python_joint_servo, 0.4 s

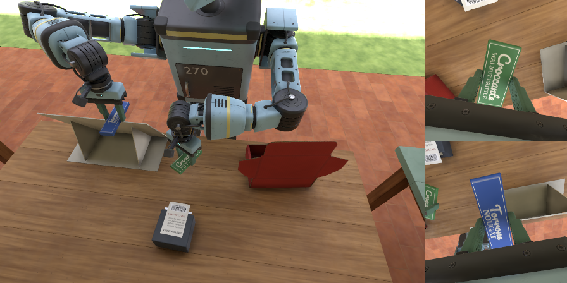R joints 142 57 -111 120 109 -88 56, 394 -267 333, 3 -1 -100, 5 -100 1, 41. L joints 101 8 -90 92 86 -89 54, 424 -38 184, 0 -1 -100, -51 -86 1, 49. Torso joints 482. Base. Camera 868 117 867, -61 -8 -79, -13 99 0
right.servo_j([2.474, 0.991, -1.943, 2.089, 1.907, -1.541, 0.984])
right.gripper.move(0.041)
left.servo_j([1.771, 0.133, -1.576, 1.609, 1.496, -1.551, 0.940])
left.gripper.move(0.049)
torso.move(0.482)
base.move(0.000, 0.000, 0.000)

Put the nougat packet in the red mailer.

right.servo_j([2.595, 0.995, -1.883, 2.296, 2.043, -1.552, 1.225])
right.gripper.move(0.031)
left.servo_j([1.815, 0.147, -1.543, 1.659, 1.538, -1.588, 1.263])
left.gripper.move(0.039)
torso.move(0.481)
